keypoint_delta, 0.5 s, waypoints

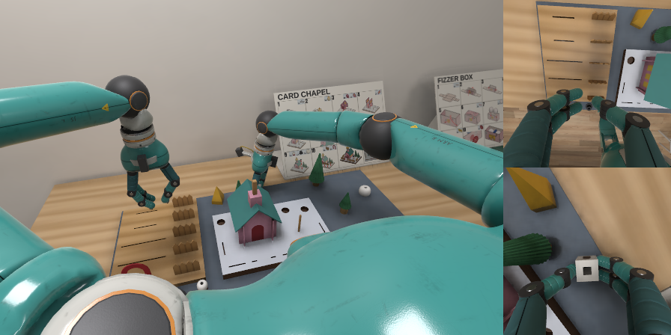R 0 572 698, -16 99 4, 26 0 96, 25, tips 0 -21 145, 12 21 147, -12 21 146. L -219 408 466, 0 100 0, 97 0 23, 13, tips 0 15 145, 12 -14 147, -12 -14 147. Base. Camera 1429, -1 58 82, 100 3 0

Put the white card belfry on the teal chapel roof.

R500451500504499512493499484t500514495i500489496m500489496 Lt500500500i500499500m500500500
